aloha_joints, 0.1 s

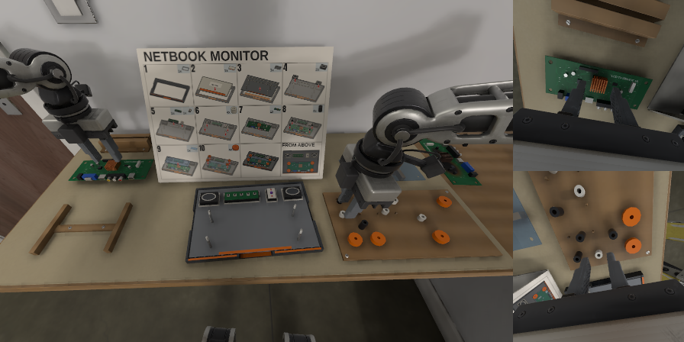R joints 107 46 -116 121 -87 73 -24, 367 -168 897, 0 0 -100, -99 -10 0, 28. L joints 107 64 -118 85 -81 78 25, 469 406 906, 0 0 -100, 9 -100 0, 41. Torso joints 382. Base. Head 4 47. Camera 119 5 1255, 68 4 -73, 7 -100 0
[1.864, 1.110, -2.052, 1.492, -1.421, 1.363, 0.429, 0.37, 1.861, 0.805, -2.017, 2.114, -1.515, 1.267, -0.420, 0.25, 0.382, 0.000, 0.000, 0.000, 0.066, 0.821]

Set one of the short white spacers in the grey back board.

[1.864, 1.110, -2.052, 1.491, -1.421, 1.362, 0.429, 0.37, 1.852, 0.804, -2.023, 2.114, -1.527, 1.259, -0.416, 0.25, 0.382, 0.000, 0.000, 0.000, 0.066, 0.821]
